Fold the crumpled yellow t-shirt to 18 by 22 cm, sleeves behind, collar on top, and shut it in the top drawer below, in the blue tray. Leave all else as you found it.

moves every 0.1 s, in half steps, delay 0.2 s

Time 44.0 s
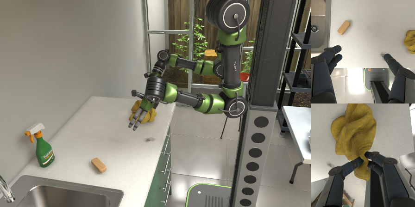C530 R490677586487599491553515583000t500494641i512508644m488508644e589636587 L473656491452587512531504595101t500559646i512442647m488442647e575635483

R472420502493492514500
R472420502491492515500
R473422503491492513500
R473422503491494513500
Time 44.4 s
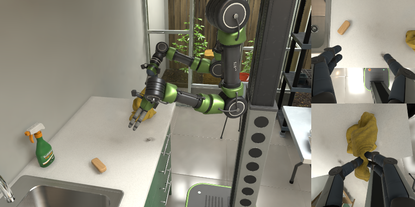C530 R484663587480597485548523584000t500495641i512508644m488508644e584636588 L473656491452587512531504595101t500559646i512442647m488442647e575635483

R473422503491494513500
R474422501491494515500
R474422501491492515500
R474422501493492514500
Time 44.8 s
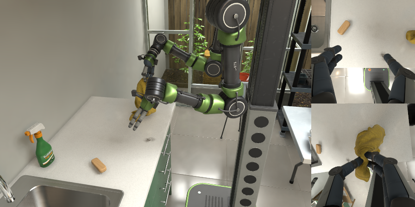C530 R479649587473594479543531585000t500495641i512508644m488508644e578636590 L473656491452587512531504595101t500559646i512442647m488442647e575635483

R477422502493494514500
R477422502494494516500
R478426501492494517500
R479426498492494517500
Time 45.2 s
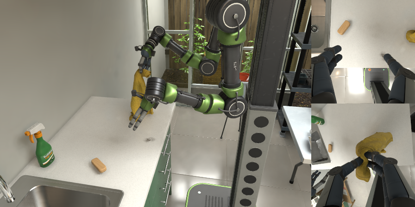C530 R474636587466590474536538585000t500495641i512508644m488508644e570635593 L473656491452587512531504595101t500559646i512442647m488442647e575635483

R479426498492496517500m500481491
R480426500494496516500
R480426500494496516500
R480426500495494518500i500481490
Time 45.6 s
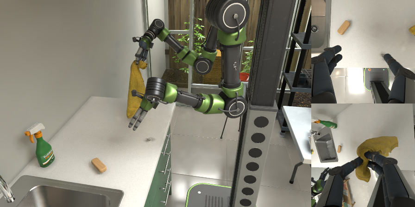C530 R469623587458585469529545584000t500495641i512508644m488508644e564633596 L473656491452587512531504595101t500559646i512442647m488442647e575635483

R480426500493494519500
R480424500493494519500
R482424499492496517500
R482426499494496516500
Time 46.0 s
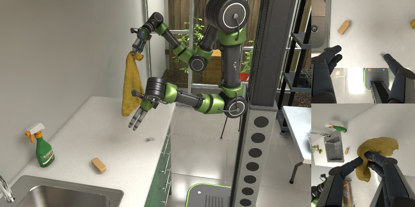C530 R465610587451579465522550584000t500494642i512508644m488507644e557631599 L473656491452587512531504595101t500559646i512442647m488442647e575635483

R480426500494496516500
R480426500495494518500
R480426500493494519500
R479426498493494519500
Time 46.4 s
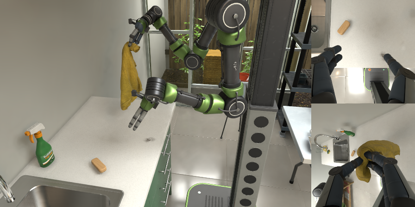C530 R461597587444573460514555582000t500494642i512508644m488507644e550628602 L473656491452587512531504595101t500559646i512442647m488442647e575635483

R479426498492496517500
R480426500494496516500
R480426500494494516500
R482430499494494516500
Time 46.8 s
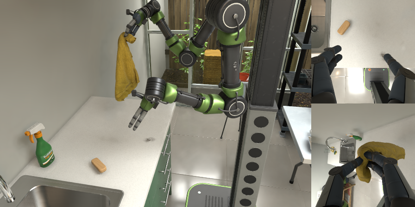C530 R457584587438565456505559580000t500494642i512508644m488507644e544624605 L473656491452587512531504595101t500559646i512442647m488442647e575635483

R488450499495496513500
hold
hold
hold
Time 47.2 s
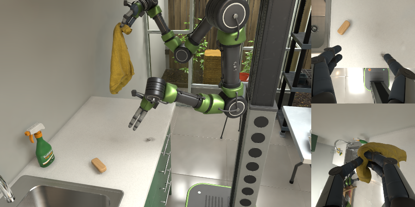C530 R453572587434558452497562578000t500494642i512508644m488507644e537620608 L473656491452587512531504595101t500559646i512442647m488442647e575635483

hold
hold
hold
R502498499
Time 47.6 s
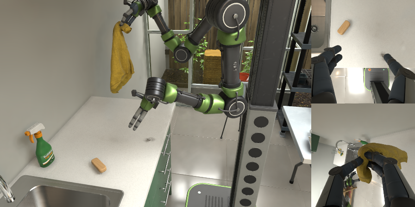C530 R453571587434557451497562578000t500494642i512508644m488507644e537620608 L473656491452587512531504595101t500559646i512442647m488442647e575635483

hold
hold
hold
hold
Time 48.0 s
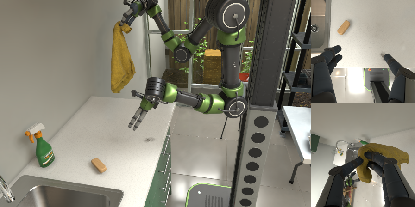C530 R453571587434557451497562578000t500494642i512508644m488507644e537620608 L473656491452587512531504595101t500559646i512442647m488442647e575635483

hold
hold
hold
hold
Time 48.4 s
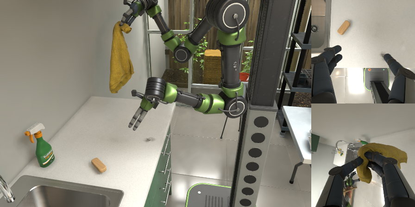C530 R453571587434557451497562578000t500494642i512508644m488507644e537620608 L473656491452587512531504595101t500559646i512442647m488442647e575635483

hold
hold
hold
hold
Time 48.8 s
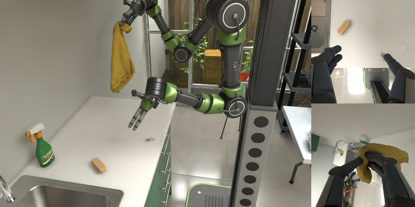C530 R453571587434557451497562578000t500494642i512508644m488507644e537620608 L473656491452587512531504595101t500559646i512442647m488442647e575635483

hold
hold
hold
hold
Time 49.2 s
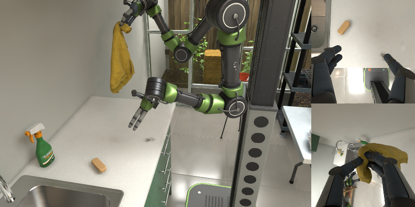C530 R453571587434557451497562578000t500494642i512508644m488507644e537620608 L473656491452587512531504595101t500559646i512442647m488442647e575635483

hold
hold
hold
hold
hold
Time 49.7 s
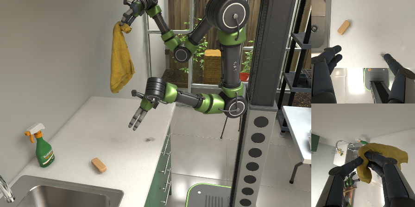C530 R453571587434557451497562578000t500494642i512508644m488507644e537620608 L473656491452587512531504595101t500559646i512442647m488442647e575635483

R490506502509504505500 L500500511504506505500t500499500i500501500m500501500
R476512504518508510500 L497502523506512508500t500497500i500503500m500503500
R468516506525510513500 L496502530508516512500t500498500i500502500m500502500
R468514506526510514500 L495502533509516511500t500494500i500504500m500504500
R468514508528510514500 L495502533509516511500t500499500i500501500m500501500
R470514507528510514500 L497502532509516511500t500495500i500504500m500504500
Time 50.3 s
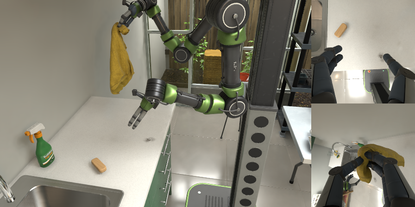C530 R449573588430558459497556583000t500494642i512508644m488507644e536620607 L472656494449584517536503593097t500557646i512443647m488444647e575635483

R471512509528510514500 L497500532510514513500t500501500i500501500m500501500
R473510508528508514500 L499500531510514513500i500500499m500500499
R475510507529508511500 L499500531510514513500t500501500i500501500m500501500
R476510509529508511500 L499498531510514513500i500501500m500501500
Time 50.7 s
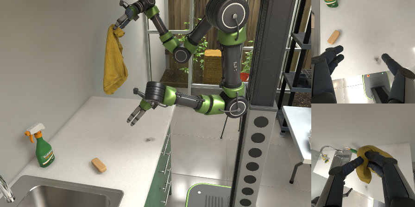C530 R443576590423558473499541591000t500495642i512508644m488507644e535619605 L471656500446580526544500590090t500554646i512446647m488446647e576635483

R476508509529506511500 L500498533510514513500t500496500i500504501m500504501
R477506508529506511500 L501498530510512513500t500498500i500502500m500502500
R479506507531506510500 L501498530510512513500t500497500i500503500m500503500
R481506506531504510500 L502496530510512513500t500492500i500507500m500507500
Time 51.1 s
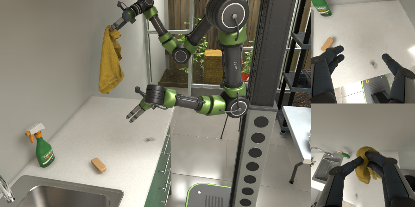C530 R438578592419556487501524597000t500495642i512508644m488507644e534619602 L471656506442573536552499586090t500554646i512447647m488447647e577635483

R482504508531504510500 L502494530510512513500t500498500i500501500m500501500
R484502507531504510500 L502496528512512512500t500494500i500505500m500505500
R484502507531504510500 L502496528512510512500t500502500i500498500m500498500
R485500507531504510500 L502494528512510512500t500501500i500499500m500499500
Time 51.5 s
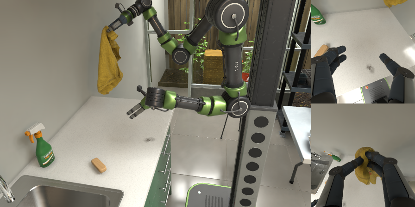C530 R434579594415553499502506600000t500495641i512508644m488507644e533619600 L470656512440567544558498582079t500548646i512452647m488452647e578634482

R486500504532502507500 L503494527510510513500
R486500504532502507500 L504494524510510513500t500499500i500501500m500501500
R488498503531502506500 L504494524510508513500t500496500i500504500m500504500
R489498505531502506500 L504492524510508513500t500499500i500502500m500502500
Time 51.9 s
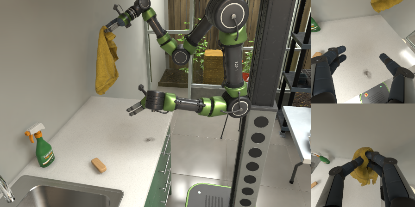C530 R430580596413547510505487599000t500495641i512508644m488507644e533619597 L470655517439559553563496577080t500549646i512452647m488452647e579634482

R491496504531502506500 L504494524512508512500t500496500i500504500m500504500
R490496502531500506500 L506494524512508512500t500500499i500501500m500501500
R492496501533500505500 L505494522512508512500
R492496501533500505500 L505492522511506515500t500499500i500501500m500501500
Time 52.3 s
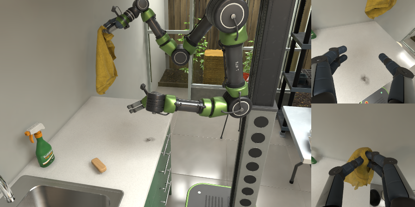C530 R428579597411542520506468595000t500495641i512508644m488507644e532618595 L471654521437550559567496574076t500547646i512454647m488454647e580634482

R496496500533500505500 L505492520511506515500t500499500i500501500m500501500
R496494500532500503500m500481490 L506492519510506513500
R497494499532498503500 L506490519510506513500
R495494498532498503500 L506490519512504512500t500499500
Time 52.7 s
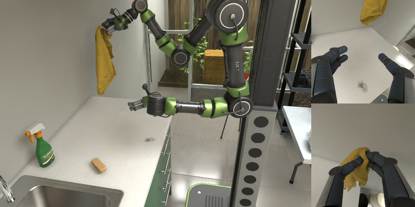C530 R426579597410534527507451587000t500495641i512508644m488507644e531618592 L471652525436541565570497571073t500545645i512455647m488455647e581634481

R497494497531498501500 L506492517512504512500t500495500i500503500m500503500
R498494496531498501500 L506492517512504512500t500498500
R500492496531498501500 L507492515510504513500t500495500i500504500m500504500
R500492496533498500500 L507492515510502513500t500499500i500502500m500502500
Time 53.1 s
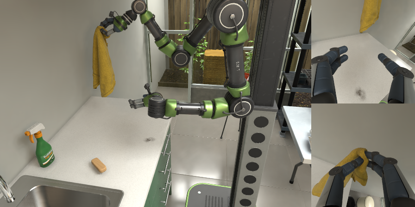C530 R425578597410528532507435575000t500495641i512508644m488507644e531618590 L472651529436532570573497569071t500544645i512456647m488456647e582634481

R499492494532498499500 L507492515510502513500i500501500m500501500
R500490496532498499500 L507492515512502512500t500499500
R501492493532498499500 L508492512511502510500t500500501i500501500m500501500
R503492492532498499500 L508492512511500510500t500499500i500501500m500501500
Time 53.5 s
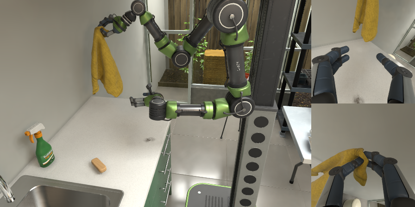C530 R424577596409521536506421561000t500495641i512508644m488507644e530618587 L473649531435522573574498567065t500541645i512459647m488459647e582634481

R503492492531498497500 L507490510509500511500t500496500i500503500m500503500
R503492492529498496500 L507492510510500513500t500498500
R505490491531498495500 L506492508510500513500t500495500i500504500m500504500
R505492491529498496500 L508494507509500511500t500501500i500501500m500501500
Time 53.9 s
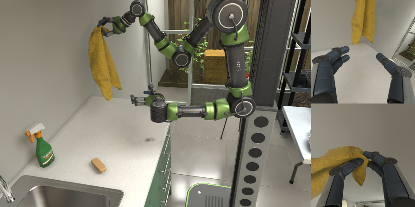C530 R424576595409515538504411545000t500495641i512508644m488507644e530618585 L473648534434513574575499567063t500540646i512460647m488460647e583633480

R506494493521498497500 L507494506508500507500
R503496497511500500500
hold
R503498501
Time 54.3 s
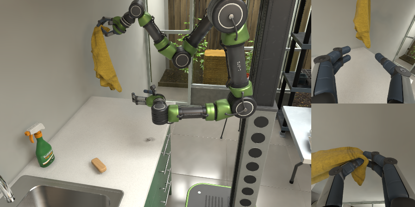C530 R424574594409511539501405530000t500495641i512508644m488507644e530617582 L474647535433504575575500567059t500538646i512463647m488463647e584633480

hold
hold
hold
L503498501
